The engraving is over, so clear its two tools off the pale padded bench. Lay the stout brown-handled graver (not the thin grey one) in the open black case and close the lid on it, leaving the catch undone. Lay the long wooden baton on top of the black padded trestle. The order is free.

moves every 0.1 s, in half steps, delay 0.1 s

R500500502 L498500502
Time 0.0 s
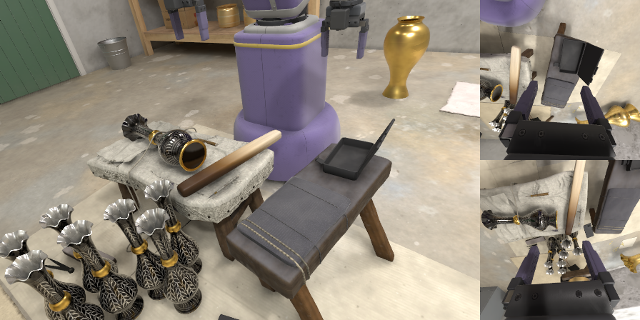C535 R469532411500600500580500440068e441491460 L551552409500600500580500440068e596504440

R500502502e504490494
R498504502e500482494 L498502500e498510506
R498504502e500480494 L500504500e497514508
Re502486494 L500502502e499510508
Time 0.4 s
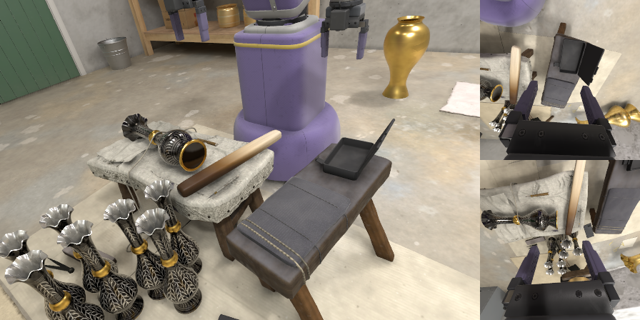C535 R469533411500600500580500440068e441489460 L550552408500600500580500440068e596505440

R500498502
hold
hold
hold
L482510501496502502494
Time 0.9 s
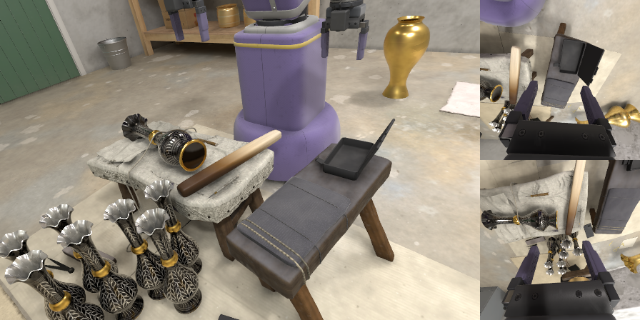C535 R469533411500600500580500440068e440487460 L551552409500600500580500440068e595506441

L462522501494504504500
L442534501493506507500
L426544500489506511500
L416550499487508513500
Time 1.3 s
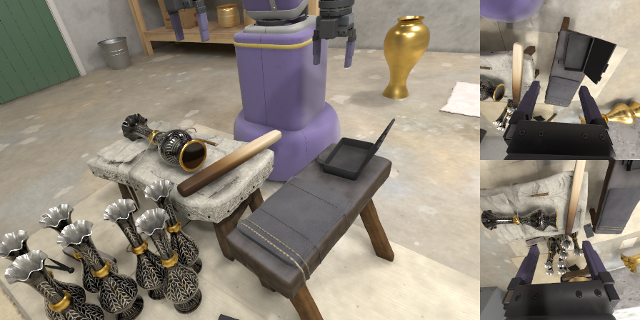C535 R469533411500600500580500440068e440487460 L543557409497600497578500438062e593508437

L412550499487508513500
L412550499487508513500
L412550501487508513500
L412550501487508513500
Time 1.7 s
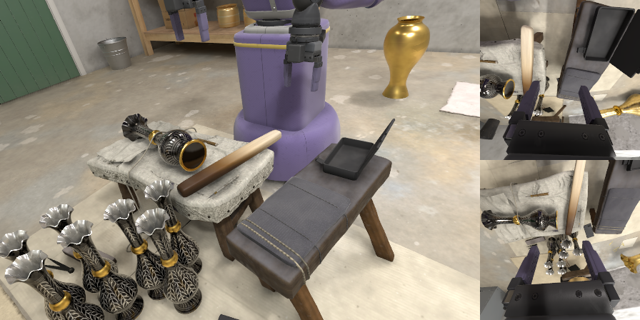C535 R469533411500600500580500440068e440487460 L525568408488599488575501433062e582520435

L412550501487510513500
L412550501487510513500
L414550501487508513500
L418546503487508513500
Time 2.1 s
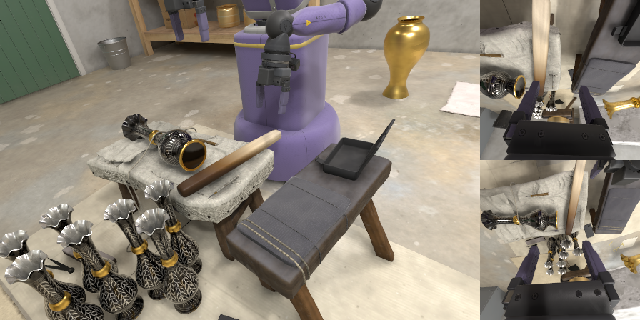C535 R469533411500600500580500440068e440487460 L506580407479596480570500428062e567530437

L424542502489508513500
L442532501491506511500
L462522501493504507500
L478510502
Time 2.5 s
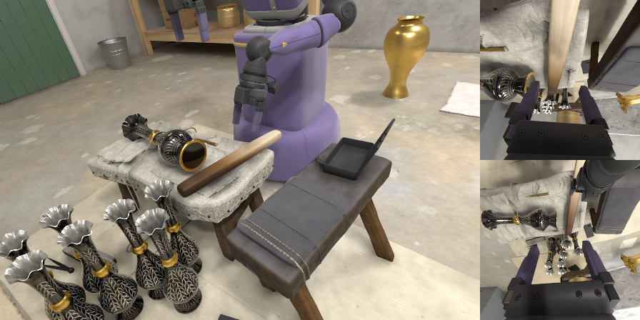C535 R469533411500600500580500440068e440487460 L491589407470592474566500425062e555535440

L492502501
hold
hold
L498512498
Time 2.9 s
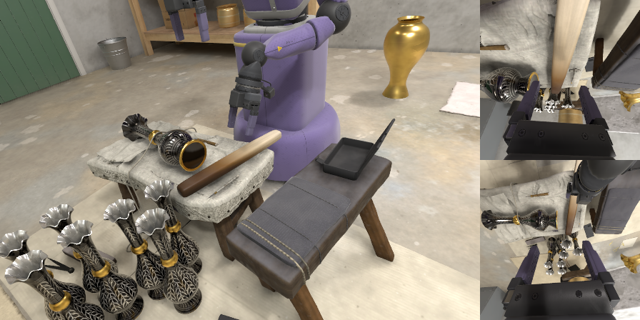C535 R469533411500600500580500440068e440487460 L487591407468591472565500424062e553535440

L496528496
L494536495
L493540493500500502500
L494544495
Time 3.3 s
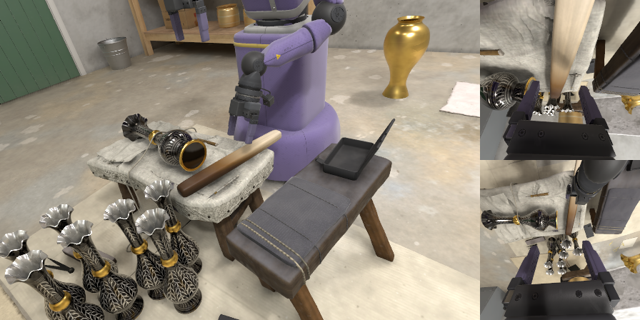C535 R469533411500600500580500440068e440487460 L486596406468591472565500424062e550536440

L496544498
L498540500
L500538502
L500530502
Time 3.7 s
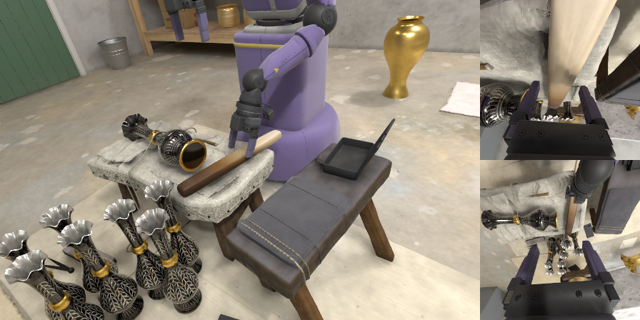C535 R469533411500600500580500440068e440487460 L485607405467590473565500424062e545536440

L500522502
hold
L500502502
hold
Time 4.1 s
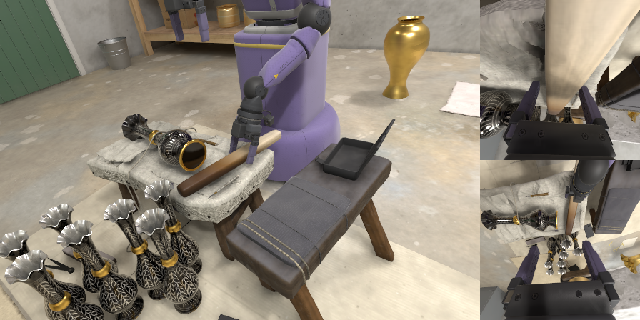C535 R469533411500600500580500440068e440487460 L485611405467590473565501424062e541536440

hold
L500500500500500500460
L500500500500500500460
L500500502498500500460
L500500502498500500460
L500498500500500500461
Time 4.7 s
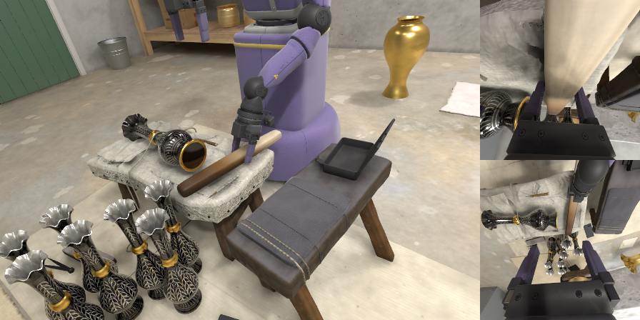C535 R469533411500600500580500440068e440487460 L486611405467590472565500424039e541536440

hold
L500496500
L500480500
L498458500
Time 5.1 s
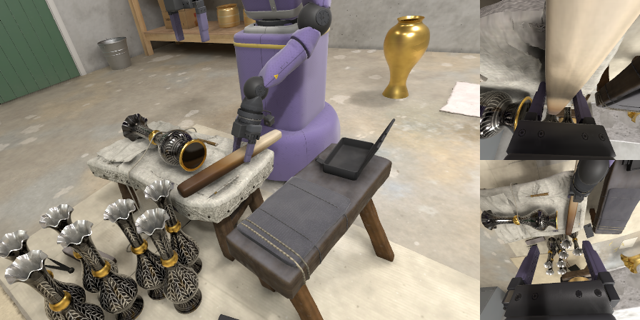C535 R469533411500600500580500440068e440487460 L486611405468591473565500424039e541536440

L498436502
L500420504
L500414502
L500418496
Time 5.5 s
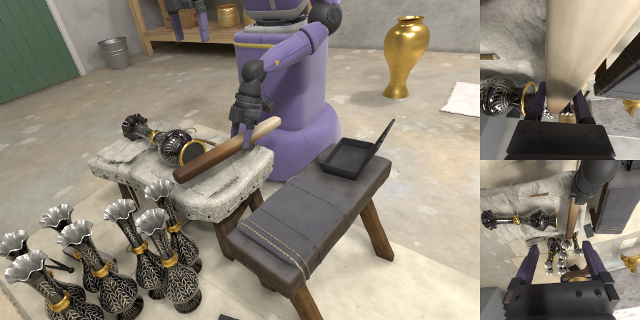C535 R469533411500600500580500440068e440487460 L486598406468591473565500424039e549536440

L514432481498492500500
L531452463498480500500
L544484446500472500500
L553512436500468500500
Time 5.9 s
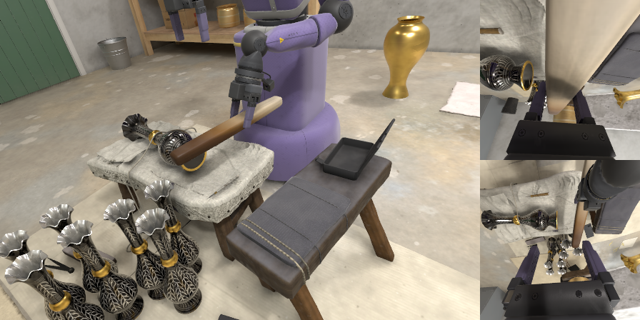C535 R469533411500600500580500440068e440487460 L489583401470591470571500429039e554535438

L559526433498466500500
L561528433498466500500
L561526433498466500500
L561526433498466500500
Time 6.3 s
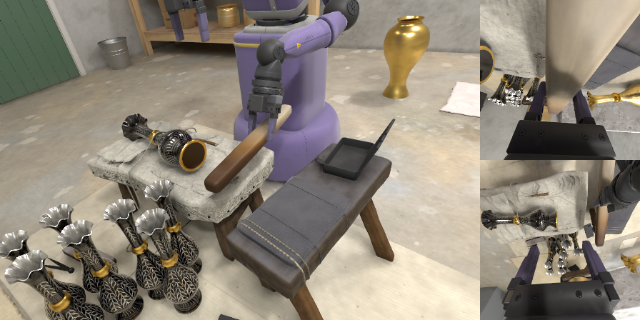C535 R469533411500600500580500440068e440487460 L502588387478591464586501449039e556534436

L561526435498466498500
L559530437498466498500
L546538450498474500500
L533548465498482500500
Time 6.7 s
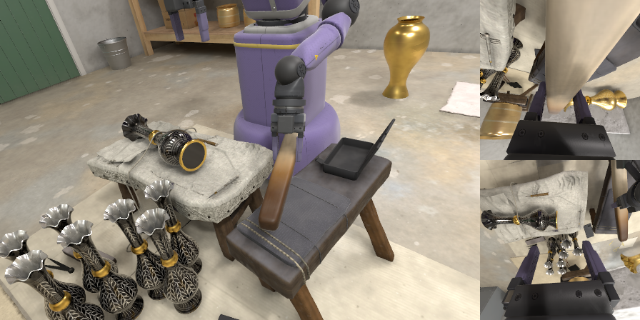C535 R469533411500600500580500440068e440487460 L515595372489591460596500473039e554532432

L519550482498490500500
L506548496
L500538502
L498524504
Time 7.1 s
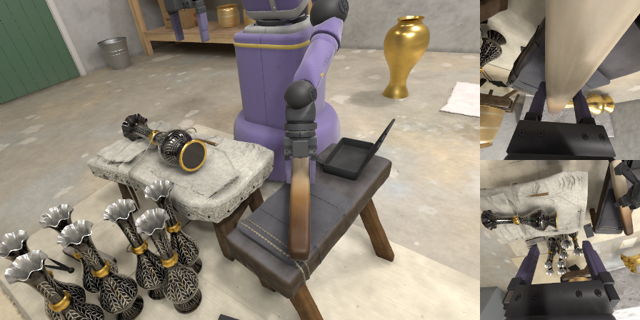C535 R469533411500600500580500440068e440487460 L520607367492591458598500482039e545531427

hold
L500500504
hold
hold
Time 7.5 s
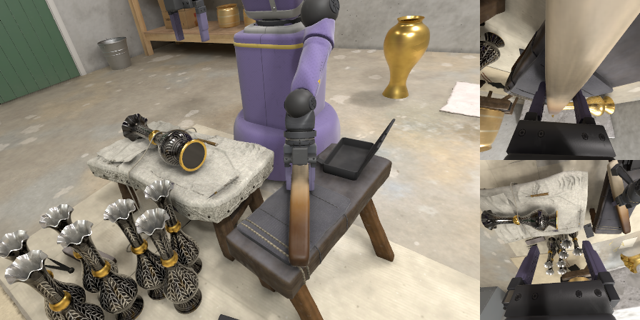C535 R469533411500600500580500440068e440487460 L519610367492590458598500482039e540529424

L500500504500500500521
hold
hold
hold
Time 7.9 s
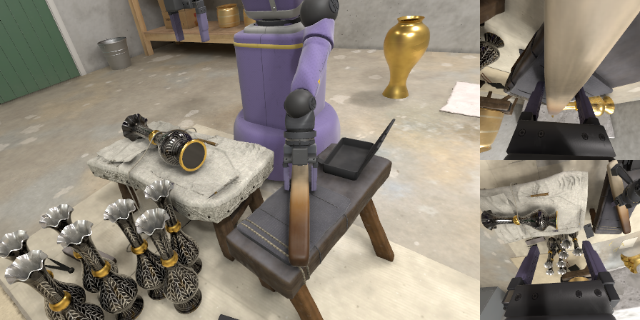C535 R469533411500600500580500440068e440487460 L520610367492590458598500482055e540529424

L500494504
L500478504
L500456504
L500434506
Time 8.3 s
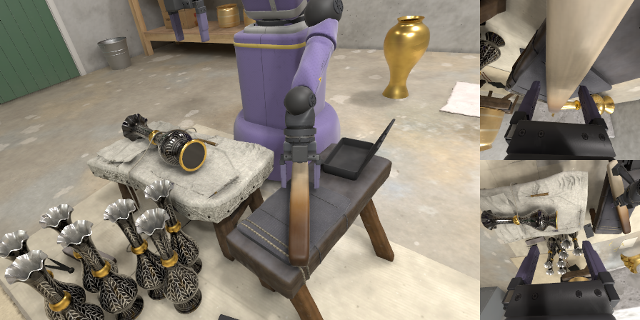C535 R469533411500600500580500440068e440487460 L520607367492591458598500482060e543530426

L497422510500504500500e561500515
L487432519500514498500
L476454530500526498500
L471478534498532500500
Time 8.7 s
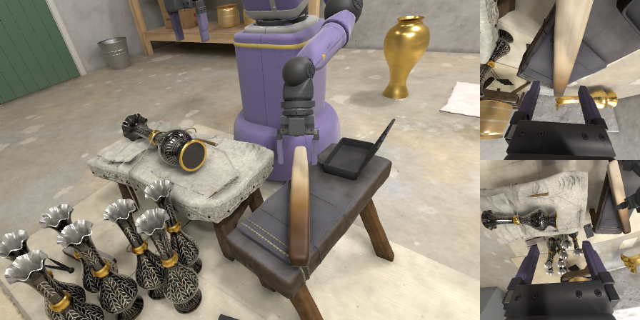C535 R469533411500600500580500440068e440487460 L518592370490591459597499474060e555531430

L469494537498534498500
L469502537500536498500
L469502537500536498500
L469502539498534498500
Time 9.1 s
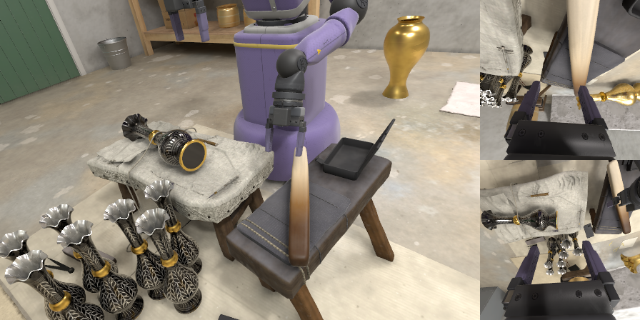C535 R469533411500600500580500440068e440487460 L511591378481590462587497450060e559531432

L469502539498534500500
L469504537500536500500
L467502537500536498500
L469502539498536498500
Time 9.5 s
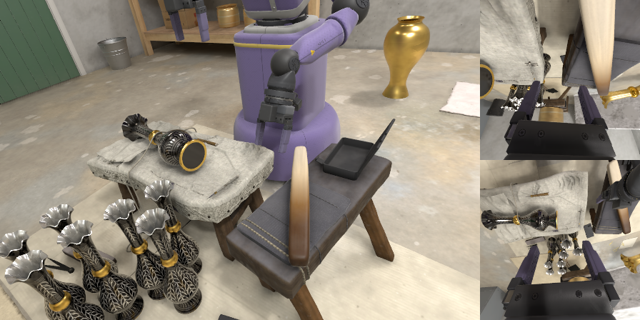C535 R469533411500600500580500440068e440487460 L504592386472590467570496429060e560531432

L471502538498534498500
L469502539500534498500
L469502539500536498500
L471502536498536498500
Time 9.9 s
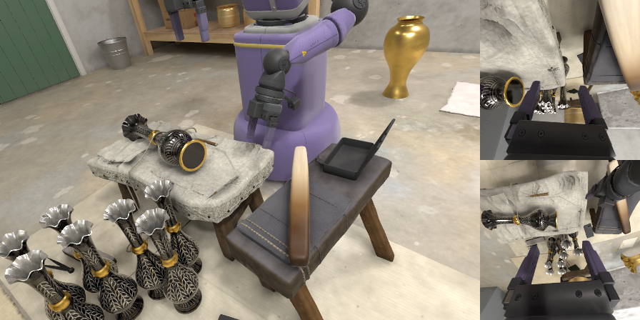C535 R469533411500600500580500440068e440487460 L497593394466590475549494413060e559531432

L471504536498534498500
L471504538500534498500
L469502539500536498500
L471502538500536498500
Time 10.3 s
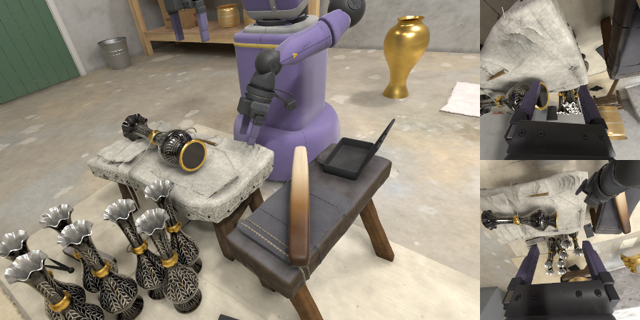C535 R469533411500600500580500440068e440487460 L491593402462591483524492403060e557531430

L471502538498534500500
L471502540498534500500
L471502538500536498500
L471502538500536498500
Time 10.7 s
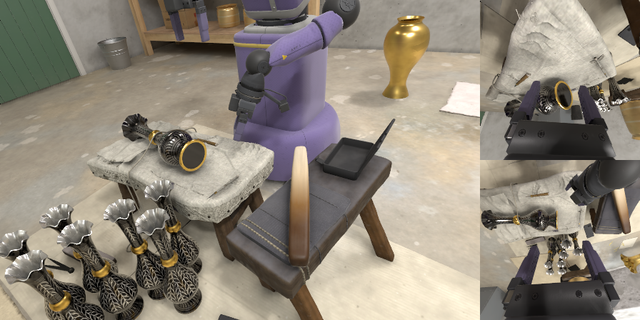C535 R469533411500600500580500440068e440487460 L484594410459591493497491400060e554531429

L471502538498534498500
L471502538498534498500
L473502538500534498500
L473502536500534498500
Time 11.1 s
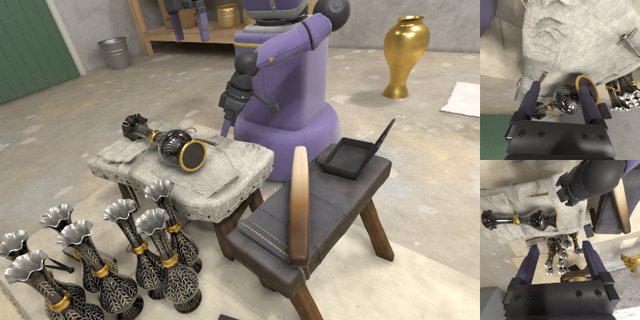C535 R469533411500600500580500440068e440487460 L478595419460592503470490405060e548531428

L475502534498532498500
L482502528498524498500
L487500519500516500500
L493500509500508500500
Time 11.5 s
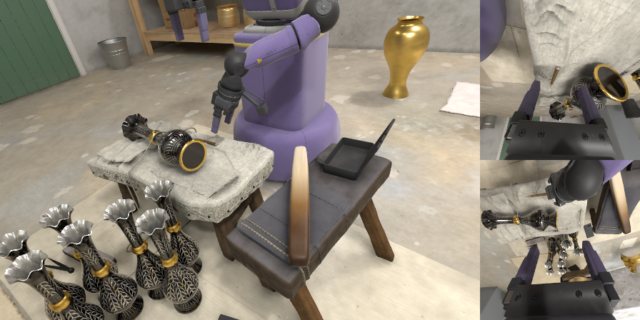C535 R469533411500600500580500440068e440487460 L473595425463592510452490413060e542531427

hold
L500500502
hold
hold
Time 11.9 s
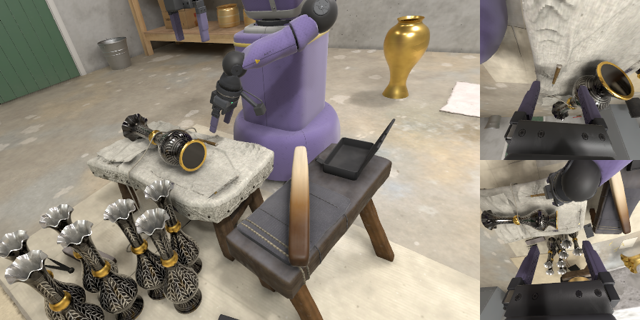C535 R469533411500600500580500440068e440487460 L472595426463592511449490415060e541531427

hold
L491512507500502500462
L479526514502504498500
L471538516502504498500
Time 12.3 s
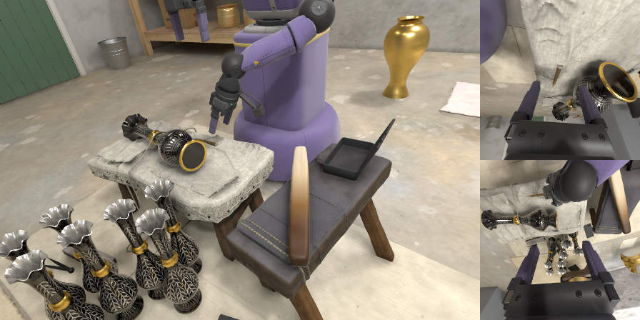C535 R469533411500600500580500440068e440487460 L472596426463592512449490415060e540531428

L469544517500504500500
L473544514
L479542510
L485534507500500500500
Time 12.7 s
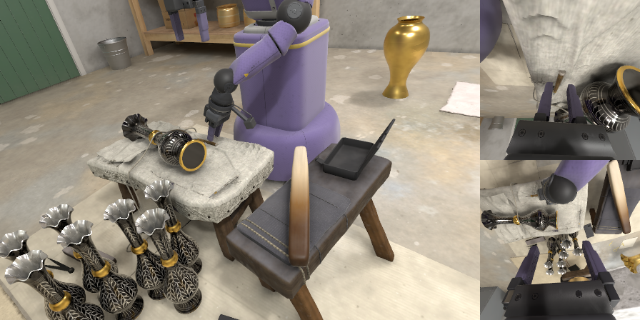C535 R469533411500600500580500440068e440487460 L465607430464592514446491416022e528531433

L490522505
L496510502
hold
hold
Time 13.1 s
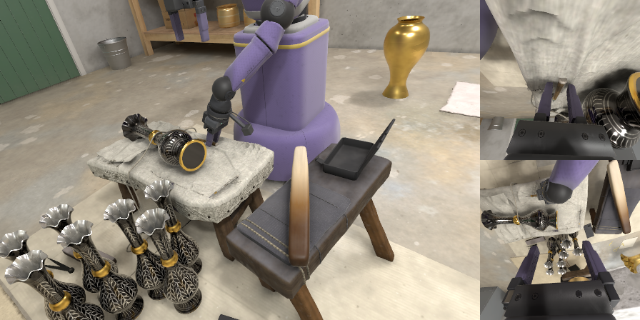C535 R469533411500600500580500440068e440487460 L463611430464592514446491416022e518529437

L500502500500500498478
hold
hold
hold
L500502502
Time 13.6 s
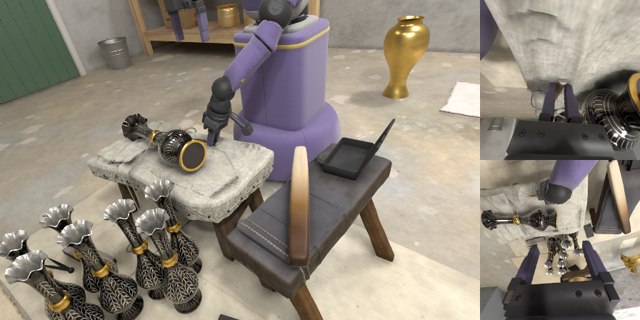C535 R469533411500600500580500440068e440487460 L463611430465592514446492416010e517528437

L498498500
L498480500
L502456500
L512438499500496502500
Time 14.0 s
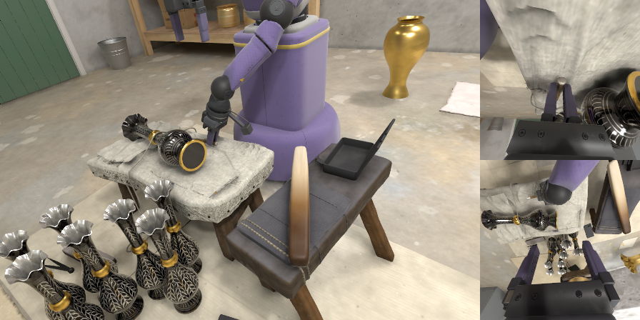C535 R469533411500600500580500440068e440487460 L463610430465593514446492416010e520529436

L524430496500492502500
L532446493500488500500
L534470493502488500500
L522488494
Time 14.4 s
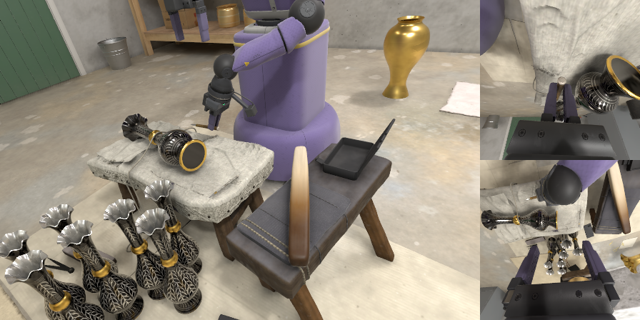C535 R469533411500600500580500440068e440487460 L468596429464592511451491413010e536531429

L506498500500498500500
hold
hold
L516500495500492500500e519498490
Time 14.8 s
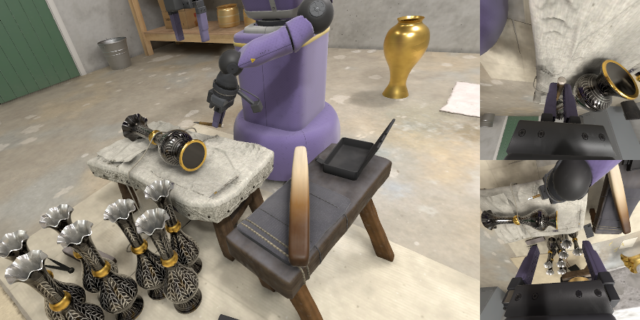C535 R469533411500600500580500440068e440487460 L470595428463592511454492412010e539531429

L533500489502484500500
L549502486502478500500
L561504481502472500500
L568504478502468502500
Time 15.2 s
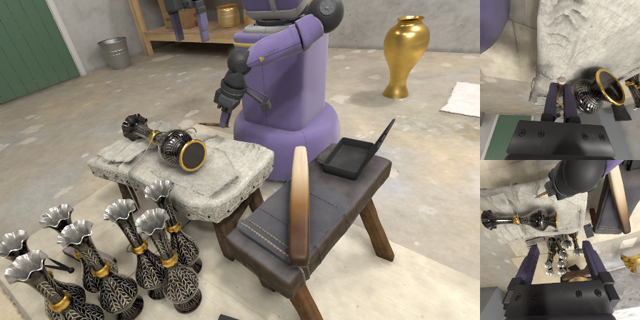C535 R469533411500600500580500440068e440487460 L475595427462592508461492408010e546531428

L572504478502466500500
L574504478502466500500
L572504478502466500500
L572504478500466500500
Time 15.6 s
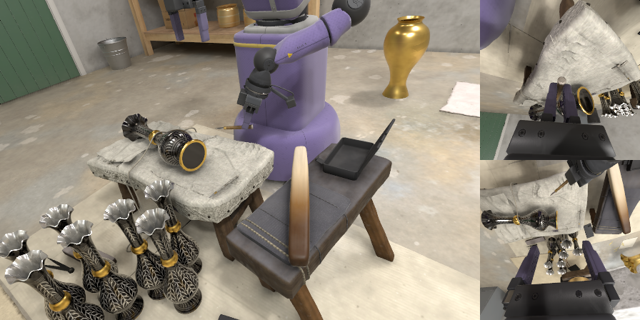C535 R469533411500600500580500440068e440487460 L493596421461592499488494401010e561529430

L572502478500466500500
L574502478502466500500
L574504478502466500500
L574504478502466500500
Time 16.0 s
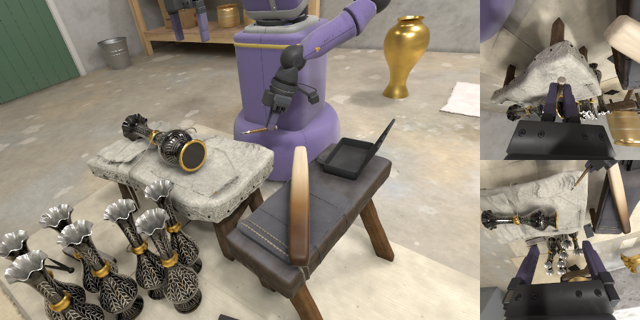C535 R469533411500600500580500440068e440487460 L509596416462592490514496401010e574525433

L574504478502466500500
L572504478502466500500
L572502478502466500500
L574502478500466500500
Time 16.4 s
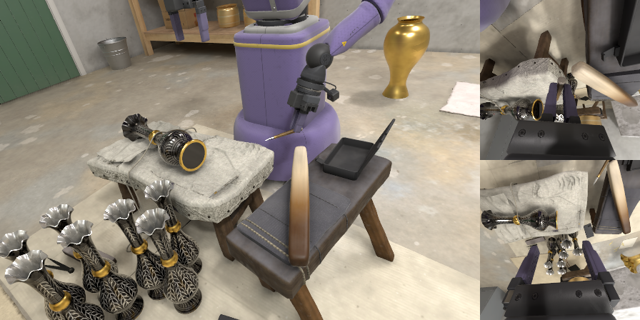C535 R469533411500600500580500440068e440487460 L526597411465592483540498408010e583519436

L576504478500466500500
L574504478502466500500
L573502480502466500500
L573502480502468498500
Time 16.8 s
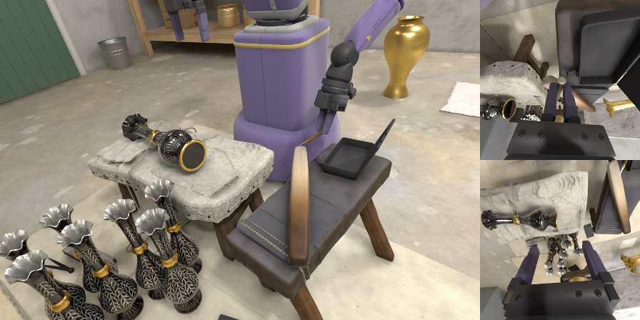C535 R469533411500600500580500440068e440487460 L541598406469592476560499420010e589514438

L567502481502470498500
L551502486500476500500
L533500491500484500500
L516500497500492500500
